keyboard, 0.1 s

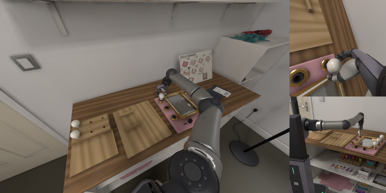R 132 506 558, 25 96 -16, -73 29 62, 50, tips 12 8 104, 20 70 105, 6 71 105, -8 34 55. Base. Head -40 43. Camera 598, 0 68 73, 100 0 0

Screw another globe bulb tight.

> q11 l2
